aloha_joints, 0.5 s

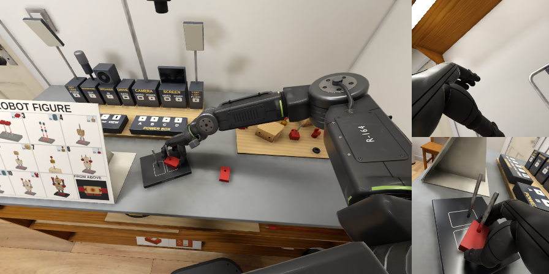R joints 93 30 -115 99 110 -25 6, 470 26 863, -31 24 -92, 59 81 1, 44, tips 13 14 104, 20 70 105, 6 70 106, -8 34 48, -18 34 44. L joints 136 87 -114 131 17 -34 90, 521 285 1260, 87 -27 -41, -43 -4 -90, 81, tips 13 10 103, 18 -89 104, 3 -90 105, -11 -90 102, -24 -88 86. Torso joints 677. Base. Head -12 48. Camera 132 -11 1345, 65 -15 -74, -21 -98 1
[2.379, 1.510, -1.983, 2.279, 0.299, -0.587, 1.569, 1.00, 0.013, 0.010, 0.103, 0.018, -0.089, 0.104, 0.003, -0.090, 0.105, -0.011, -0.090, 0.102, -0.024, -0.088, 0.086, 1.619, 0.529, -2.004, 1.726, 1.914, -0.441, 0.112, 0.54, 0.013, 0.014, 0.104, 0.020, 0.070, 0.105, 0.006, 0.070, 0.106, -0.008, 0.034, 0.048, -0.018, 0.034, 0.044, 0.677, 0.000, 0.000, 0.000, -0.217, 0.837]

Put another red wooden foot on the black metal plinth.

[2.380, 1.508, -1.982, 2.280, 0.299, -0.589, 1.569, 1.00, 0.013, 0.010, 0.103, 0.018, -0.089, 0.104, 0.003, -0.090, 0.105, -0.011, -0.090, 0.102, -0.024, -0.088, 0.086, 1.624, 0.604, -2.012, 1.784, 1.901, -0.452, 0.095, 0.36, 0.016, 0.051, 0.090, 0.018, 0.045, 0.100, 0.005, 0.045, 0.098, -0.008, 0.035, 0.048, -0.018, 0.034, 0.044, 0.677, 0.000, 0.000, -0.001, -0.217, 0.837]
